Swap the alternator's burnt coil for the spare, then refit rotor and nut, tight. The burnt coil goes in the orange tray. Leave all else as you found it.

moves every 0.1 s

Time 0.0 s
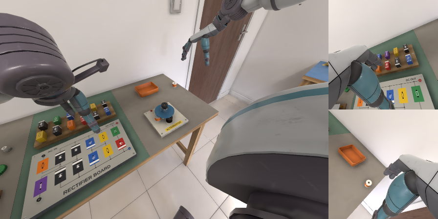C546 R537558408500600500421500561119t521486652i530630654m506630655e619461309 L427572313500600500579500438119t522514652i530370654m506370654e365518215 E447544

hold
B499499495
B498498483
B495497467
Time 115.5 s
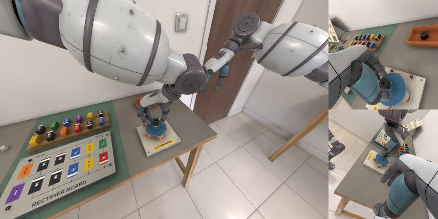C540 R548564367500600500407500463060t521518653i530598655m505599654e643543304 L486585336501600502598499483034t522469653i530415655m506415654e415486294 E480539

L500501500498467501500e517506509
L500501500498478501500e526482498
L501500499499481500500e542456486
L501498499500481500500e552446479
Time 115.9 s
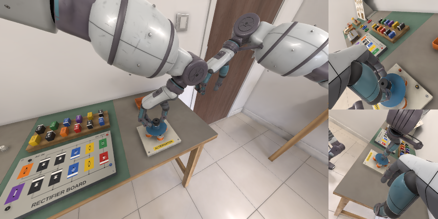C540 R548564366500600500407500463060t521518653i530598655m505599654e644543304 L486586335500600500598500522034t522470653i530415655m506415654e427480293 E480539

L501497500500481500500e553454479
L500498501500486500500e539471485
hold
hold
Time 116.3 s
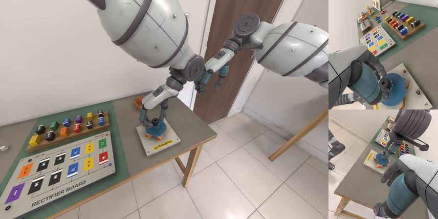C540 R548564367500600500407500463060t521518653i530598655m505599654e643543304 L486585336499600501592500540034t522470653i530415655m506415654e441467287 E480539

hold
L500500500
hold
hold
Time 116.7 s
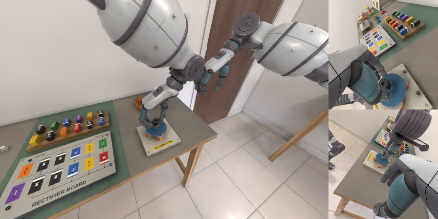C540 R548564367500600500407500463060t521518653i530598655m505599654e644543304 L486585336500600500592500540034t522470653i530415655m506415654e441467287 E480539

L499501501
hold
hold
hold
Lt500497500i500502500m500501500
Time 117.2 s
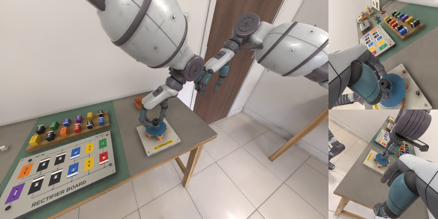C540 R548564367500600500407500463060t521518653i530598655m505599654e644543304 L485586336500600500592500540034t522469653i530415655m506415654e441467287 E480539

Lt500494500i500505500m500504500
L500500500500501500500
Lt500500499i500505500m500504500e495503502
L499500500500502500500t500501499i500504500m500504500
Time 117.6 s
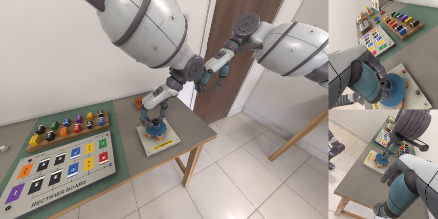C540 R548564367500600500407500463060t521518653i530598655m505599654e644543304 L486585336500600500592500539027t522467653i530421655m506419654e440468288 E480539

L499500500500502500500t500497499i500501500m500499500e492505503
L500500499500503500500t500493499i500501499m500499500e493505503
L500501499500506500500t500489499i500503499m500500499e490506503
L500501499499524500500t500491499i500503499e469518507
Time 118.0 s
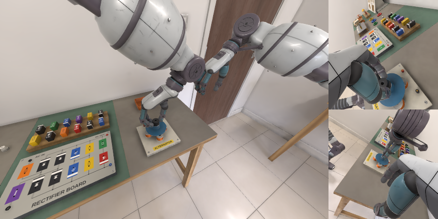C540 R548564367500600500407500463060t521518653i530598655m505599654e644543304 L486586336500600500595500532024t522465653i530422654m506419654e437470289 E480539

L500501499499544500500t500491498i500504499e444537513
L499501499500555500500t500490498i500505499m500501500e433546512
L499501499501557500500t500490497i499507498m500501500e436541504
L500501498501557500500t500488497m500502500e437539497
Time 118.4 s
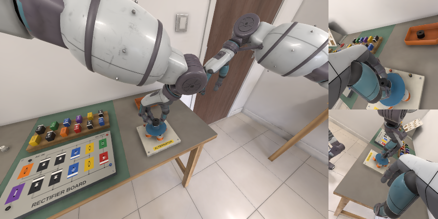C540 R548564367500600500407500463060t521518653i530598655m505599654e644543304 L486585336500600500591500458023t523465653i530422654m506421653e415485293 E480539

L500501498501557500500t500486496i500507497
L499501498500557500500
L499500498500558499500t500486497i500509498m500502500e442511471
L499500498500558499500i499510498e441513467
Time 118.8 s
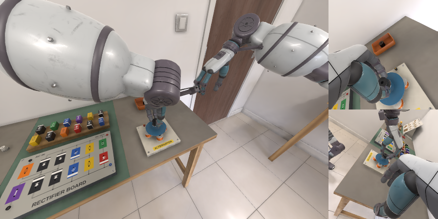C540 R548564367500600500407500464060t521518653i530598655m505599654e644543304 L486585336499600499534500406021t522463653i530421654m506422654e392493286 E480539

L498500498501557499500t500488497m500502499
L498500499501553499500e449518467
L498500499500548498500
L499500499500543498500e471512477
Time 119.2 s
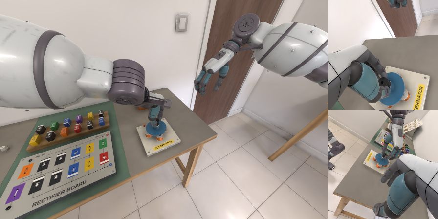C540 R548564367500600500407500463060t521518653i530598655m505599654e644543304 L486586336499600500464500407021t522462653i530420655m506421653e373498274 E480539

L499500500500537499500
L499500500500534499500
L499500500500532499500
L499500501500531499500
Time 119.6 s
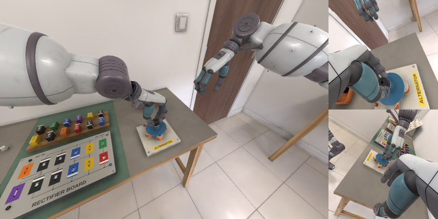C540 R548564367500600500407500463060t521518653i530598655m505599654e644543304 L486585335499600501425500434021t521462653i530421655m506421654e366502269 E480539

L499500501499531499500e488540504
L500500500499531499500e488560509
L499501500499532499500e494561512
L499501500499535500500
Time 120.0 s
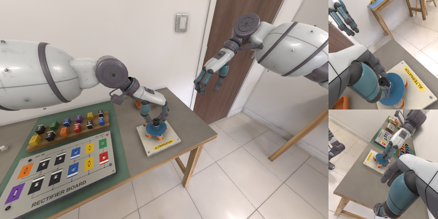C540 R548564367500600500407500463060t521518653i530598655m505599654e644543304 L486585335500600501404500472021t521462653i530421655m506421653e363521272 E480539

L500500500500539501500
L500501500500543501500e521529525
L500501500499548501500
L500500500499552501500e536518534
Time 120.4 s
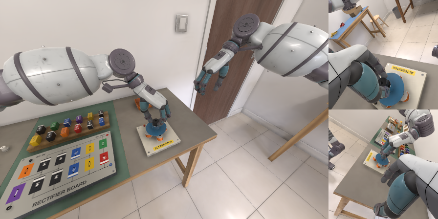C540 R548564367500600500407500463060t521518653i530598655m505599654e644543304 L486585336500600501406500534021t520463653i530421655m506421653e370535281 E480539

L501501500499555501500e545512538
L501500500499557501500e549502537
L501500500499558502500e552492535
L501500500500557502500e551486531
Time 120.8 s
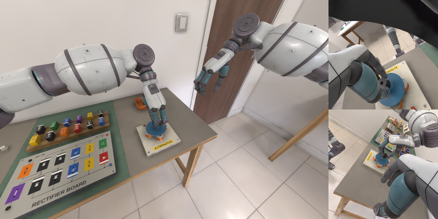C540 R548564367500600500407500463060t521518653i530598655m505599654e644543304 L485585336502600501459500591021t520464653i530422654m506422653e387537294 E480539

L502499500500557502500e549466525
L501499500500551502500t503486497e543450517
L501499499500531503500e529459509
hold
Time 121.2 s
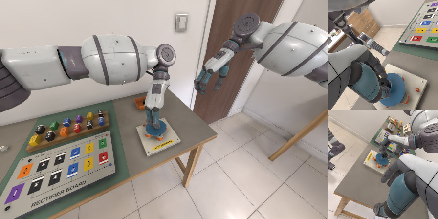C540 R548564367500600500407500463060t521518653i530598655m505599654e643543304 L485585336500600500514500599021t523464653i530422654m506423653e402523301 E480539

hold
hold
Lt500491498i500506498
L500499499501499500500t500498500i500501500
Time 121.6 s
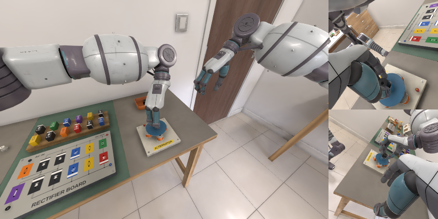C540 R548564367500600500407500463060t521518653i530598655m505599654e644543304 L486585336500600500514500599022t522465654i530422654m506423653e403522301 E480539

L500499499500496500500t500501500i500499500m500499500
L500500499500490500500
L500501499500472501500t501500500i500499500m500498500e482499491
L499501499501455500500t501500500i500498500m500498500e467498483
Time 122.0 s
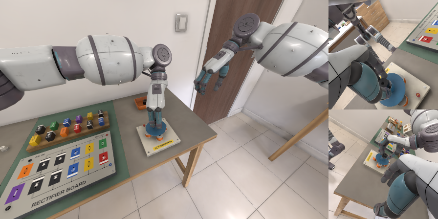C540 R548564367500600500407500463060t521518653i530598655m505599654e643543304 L486585336499600500488500599026t522467654i530421655m506421653e400523300 E480539

L498500499500445500500t501503499i500496500m500496500e457497476
L498500499500443499500t500504499i500494500m500495501e453495471
L499500500500442499500
L500499500501442498500t499501500m500497501e453486462
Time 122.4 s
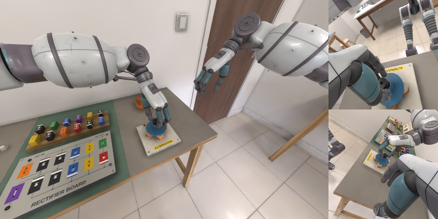C540 R548564366500600500407500463060t521518653i530598655m505599654e644543304 L486585335498600500421498561035t523471653i530415655m506416654e383520290 E480539

L500499500501443498500t499499500e458476460
L500498499501444498500
L500500499501449498500e478460465
L501498500501455498500e493446470
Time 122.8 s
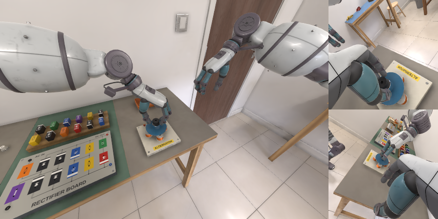C540 R548564367500600500407500463060t521518653i530598655m505599654e644543304 L486585335499600500400499491035t522470653i530414655m506415654e371507276 E480539

L501498500501461498500
L501499500501469499500e516442482
L501499500501477499500
L500499500501481500500
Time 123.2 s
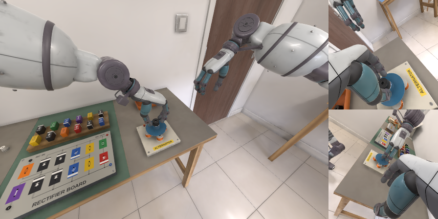C540 R548564367500600500407500463060t521518653i530598655m505599654e644543304 L486586336500600499412500452034t522470653i530414655m506415654e375485268 E480539

L499500500501481500500e534449489
L500499500501481500500e538450490
L501499499500481500500e533462492
L500499499500482500500e519478495
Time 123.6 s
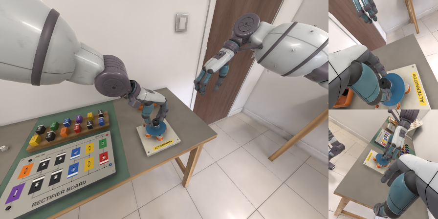C540 R548564367500600500407500463060t521518653i530598655m505599654e643543304 L486585336500600500428500430034t522470653i530414655m506415654e388467265 E480539

L500501499500482500500e504496499
L499500501500482500500e492510503
L500501501500481500500e485519506
L500500501500481500500e484523508
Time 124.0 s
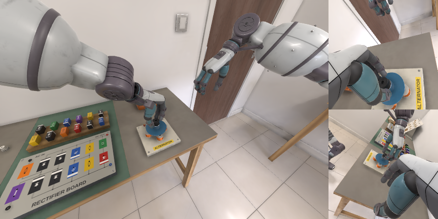C540 R548564367500600500407500463060t521518653i530598655m505599654e644543304 L486585336500600500449500414034t522470653i530414655m506415654e387469265 E480539

L501500500500479500500e485526511
L501500500500470500500
L501501501500461500500
L501501500500455501500
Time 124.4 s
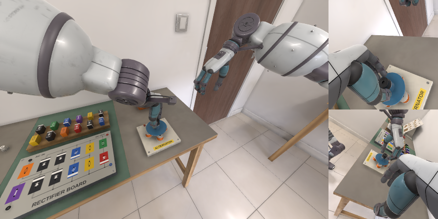C540 R548564367500600500407500463060t521518653i530598655m505599654e644543304 L486585336501600500492500400034t522470653i530414655m506415654e387476271 E480539

L501501500500451501500e547488525
L501501501500448501500e541506533
L501501501500447502500e530533542
L499503500499446501500
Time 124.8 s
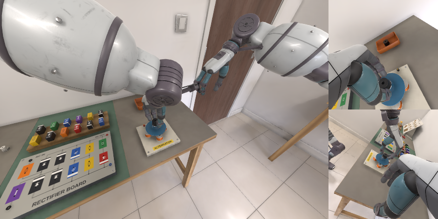C540 R548564367500600500407500464060t521518653i530598655m505599654e643543304 L486585336501600501560500420034t522470653i530414655m506415654e400480283 E480539

L499503500499445501500
L500501500499443501500
L502500499498443501500e540509521
L501501499498449501500
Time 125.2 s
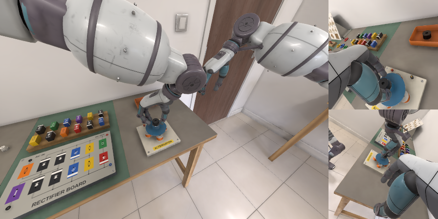C540 R548564367500600500407500463060t521518653i530598655m505599654e643543304 L486585336501600501599499486035t522470653i530414655m506415654e414486294 E480539

L500501500499463501500
L500502499499475501500e519494503
L500501499498480500500e535466491
L501499499499481500500e549449482
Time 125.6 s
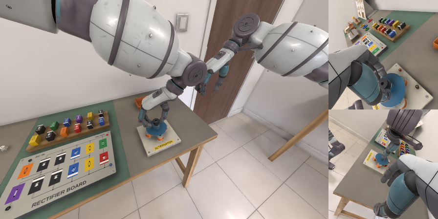C540 R548564367500600500407500463060t521518653i530598655m505599654e644543304 L486586336500600500597500523035t522470653i530414655m506415654e424483294 E480539

L501497500500482500500e553449478
L500498501500484500500e545463482
hold
L499500501500497500500
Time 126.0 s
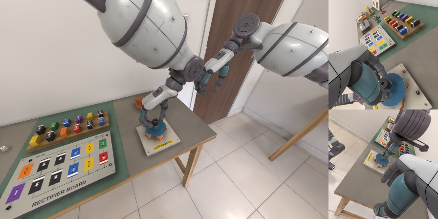C540 R548564367500600500407500463060t521518653i530598655m505599654e643543304 L485586336500600500592500540035t522470653i530414655m506415654e441468288 E480539

hold
hold
Lt500498500i500503500m500502500
L500499500500501500500t500495500i500505500m500504500
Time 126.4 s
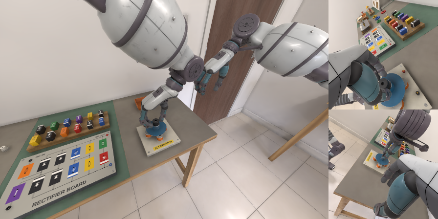C540 R548564367500600500407500463060t521518653i530598655m505599654e644543304 L486586336500600500592500540032t522469653i530416655m506416654e441468288 E480539

Li500505500
L499500500500501500500t500496500i500505500m500504500
L500500500500502500500t500501500i500504500m500504500e494504502
L500500500500503500500t500497499i500501499m500499500e492506503
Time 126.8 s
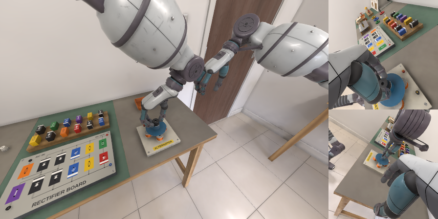C540 R548564367500600500407500463060t521518653i530598655m505599654e644543304 L486586336500600501593500538026t522467653i530421655m506421654e440468288 E480539

Lt500492498i500503498m500500499e492506503
L500500499500506500500t501490497i500504498e490506503
L500500499499524500500t500492499i500503500e469518508
L500501499499544500500t500492498i500504499e445536513
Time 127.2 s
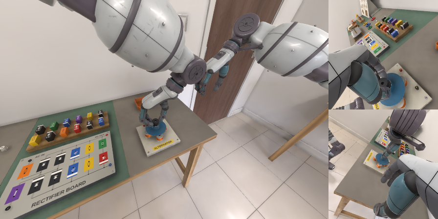C540 R548564367500600500407500463060t521518653i530598655m505599654e643543304 L485586336500600499599500516024t522465653i530421654m506420653e433472290 E480539

L499501499500555500500t499491498i500506499m500501500e433545511
L499501499501557500500t500490498i499507498e436542504
L500500498501557500500t500488497m500502500e437539497
L500500498501557500500
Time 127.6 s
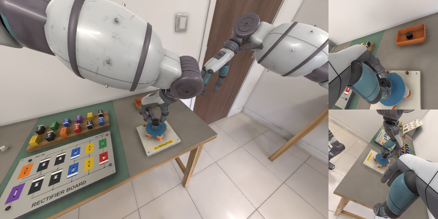C540 R548564367500600500407500463060t521518653i530598655m505599654e643543304 L486586336499600500581500441022t523464653i530422654m506422653e408488292 E480539

L500501498500557499500t499487497i500508498m500502500
L499500498500558499500i500509498e443511471
L499500498500558499500m500502499e440514467
L498500498501557499500e443517465
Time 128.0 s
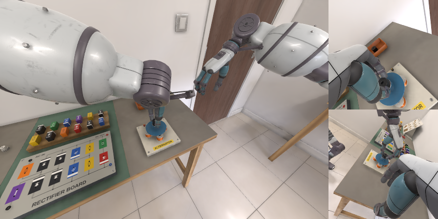C540 R548564367500600500407500463060t521518653i530598655m505599654e644543304 L487586336499600500514500401021t522463653i530421654m506422653e387494283 E480539

L498500498501553499500
L498500498500548499500e459515471
L498500499500543498500
L498500499499537498500
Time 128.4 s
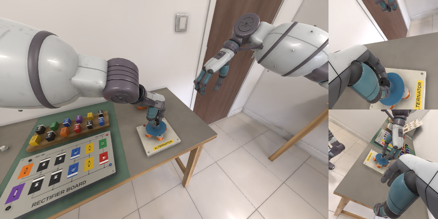C540 R548564367500600500407500463060t521518653i530598655m505599654e644543304 L486586336499600501451500413021t521463653i530421655m506421653e370499272 E480539

L498500500499533499500e485509489
L499500500500532499500
L499500500500532499500
L499500501500531499500e488541504
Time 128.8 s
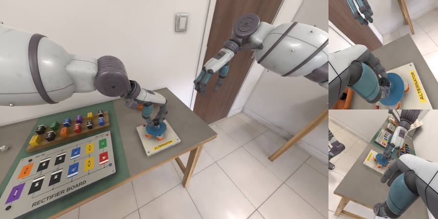C540 R548564367500600500407500463060t521518653i530598655m505599654e644543304 L486585335499600501418500443021t521463653i530421655m506421653e365505269 E480539

L499500501499531500500e489560510
L499501500499532500500
L499501500499535500500
L499500500500539500500
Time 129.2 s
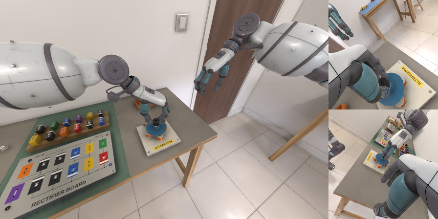C540 R548564366500600500407500463060t521518653i530598655m505599654e644543304 L486585335500600501401500486021t521463653i530421655m506421653e363524274 E480539

L499501500499543500500e519532524
L500501501499548501500
L500501501499552501500t503490497i499510496m500503499e539519536
L501501500499555501500
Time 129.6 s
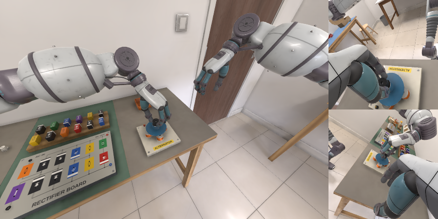C540 R548564367500600500407500463060t521518653i530598655m505599654e644543304 L486585336501600501414500551021t521463653i530422654m506422653e373537285 E480539

L501500500499557501500e548503536
L500500500499558501500e550491534
L501499500500558502500e551484531
L501499500500557502500e549466525
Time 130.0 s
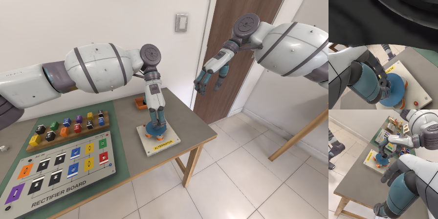C540 R548564367500600500407500463060t521518653i530598655m505599654e644543304 L486585336502600500478500597021t522465653i529423653m505423653e392536297 E480539

L501499500500551502500e542449516
L501498500500531502500t500487497i500508498m501500500e527460508
hold
hold
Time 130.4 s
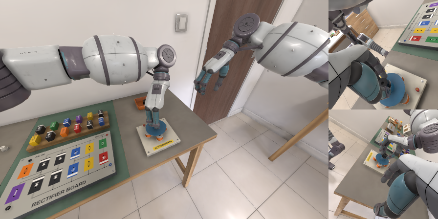C540 R548564367500600500407500463060t521518653i530598655m505599654e644543304 L486585336501600500514500599022t523465653i530422654m506423653e403523301 E480539

hold
L501499499t500492498i500506499m500501500
L502499499500499501500t501498500i500501500m500501500
L503500498500496500500t501500500i500499500m500500499
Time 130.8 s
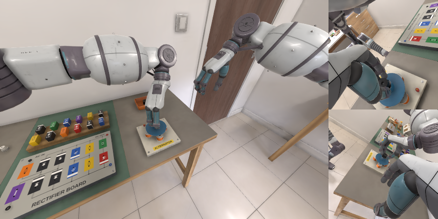C540 R548564367500600500407500463060t521518653i530598655m505599654e644543304 L486585336500600500513500599023t523466653i530422654m506423653e403522302 E480539

L503500499501490500500t500501500m500499500e496498498
L502500500501472500500i500499499m500498500e483499492
L501500500500455500500t499500500i500499500e468500484
L499500501500445499500t499502500i500497500m500496501e459499478
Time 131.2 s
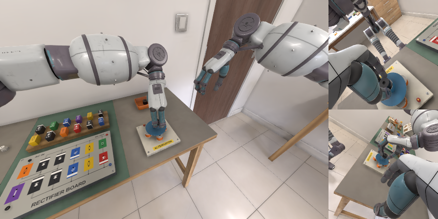C540 R548564366500600500407500463060t521518653i530598655m505599654e644543304 L487585336499600500469499595027t522468653i530420654m506421653e397522299 E480539

L498500501500443499500t500503499m500497500e454495472
L498500501500442499500t501502499e452491467
Re500502500 L498501500500443498500t500501500m500498500e453488463
L498499502501443498500i500499500m500497501e456479460
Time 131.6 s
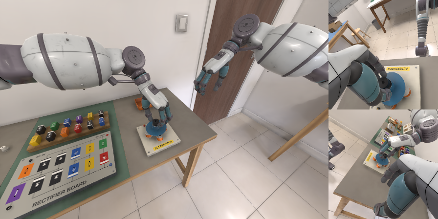C540 R548564367500600500407500464060t521518653i530598655m505599654e644543304 L486586337498600500410498544032t522470653i530417654m506418653e380518287 E480539

L498499501501444498500i500498500e464469460
L498498500501449498500e477458464
L499497499501455498500t499500500
L500499499501461498500m500499500e505441475
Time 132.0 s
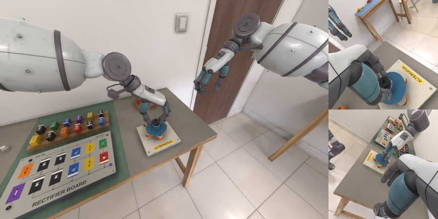C540 R548564367500600500407500463060t521518653i530598655m505599654e644543304 L486586337499600499403499477034t522470653i530415654m506416654e371502274 E480539

L500499500501469499500
L500499500501476499500
L499500500501480500500
L499500499501481500500e534448489
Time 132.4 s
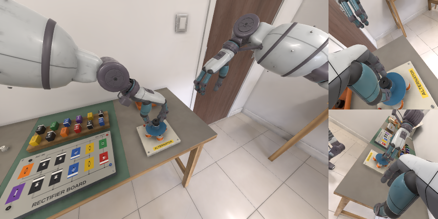C540 R548564367500600500407500463060t521518653i530598655m505599654e644543304 L486586337500600499416500445034t521470653i530415654m506415654e379480267 E480539

L499498499501481500500e538450489
L500499499500481500500e532463492
L500499499500481500500e519480495
L500501499500482500500e504496499
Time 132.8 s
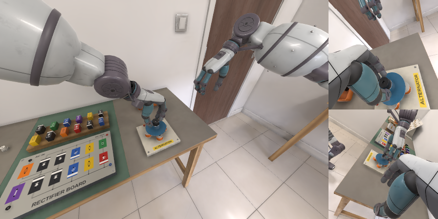C540 R548564367500600500407500463060t521518653i530598655m505599654e643543304 L485586336500600500434500425034t521470653i530415654m506415654e390465264 E480539

L499500500500482500500e492509502
L499500500500482500500e484518505
L500500500500482500500e483523508
L500501500500480500500e485526511
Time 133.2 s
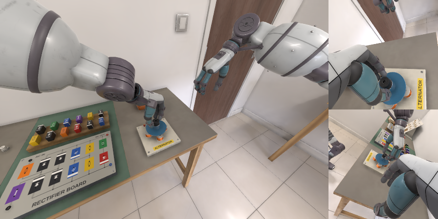C540 R548564367500600500407500463060t521518653i530598655m505599654e644543304 L485586336500600500455500411034t521470653i530415654m506415654e386471266 E480539

L500501499500472500500e489528515
L500501499500462501500
L501500499500455501500e531497523
L502500499500449501500e550485526
